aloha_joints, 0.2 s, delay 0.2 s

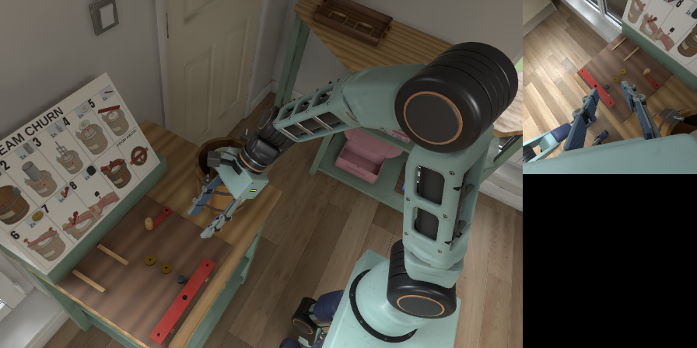R joints -11 18 -30 129 63 47 52, 455 34 1039, 28 47 -84, 88 -48 2, 53. Torso joints 429. Base. Camera 239 382 1749, 19 -59 -78, -86 -48 16
[-0.189, 0.316, -0.516, 2.249, 1.103, 0.825, 0.903, 0.38, 0.429, 0.000, 0.000, 0.000]

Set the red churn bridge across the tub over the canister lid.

[-0.267, 0.466, -0.409, 2.249, 1.221, 0.806, 0.677, 0.40, 0.428, 0.000, 0.000, 0.000]
